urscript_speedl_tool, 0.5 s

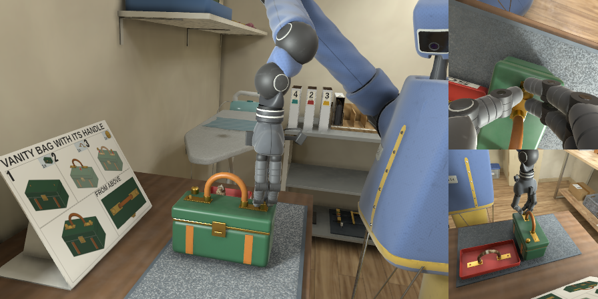R 106 332 792, 0 100 -1, 0 -1 -100, 1, tips 0 -12 175, 15 10 176, -15 13 177. Camera 496, 1 27 96, 100 -5 0

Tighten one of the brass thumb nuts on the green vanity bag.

speedl(in_tool([0.005, 0.002, -0.001, 0.01, 0.00, 1.35]), a=5)
rq_move(255)
set_thumb([0.000, -0.004, 0.002])
set_index([0.000, 0.004, 0.001])
set_middle([0.000, 0.003, 0.001])
